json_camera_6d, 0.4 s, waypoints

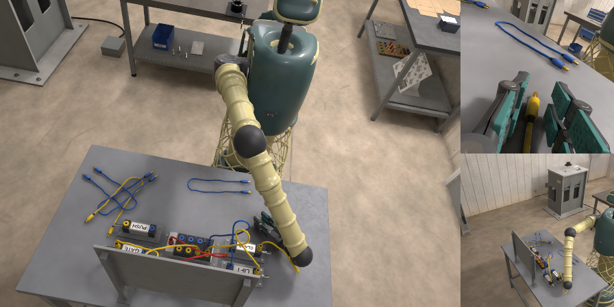R 131 284 1407, -59 -44 68, 80 -42 43, 31. Base. Camera 1299, 11 -60 -79
{"arm": {"position": [0.131, 0.284, 1.407], "rotation": [-0.101, -0.794, -0.600, 0.798, -0.424, 0.428], "gripper": 0.031}, "base": [0.000, 0.000, 0.000]}

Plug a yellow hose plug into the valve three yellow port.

{"arm": {"position": [0.131, 0.285, 1.409], "rotation": [-0.101, -0.794, -0.599, 0.798, -0.425, 0.428], "gripper": 0.007}, "base": [0.000, 0.000, 0.000]}
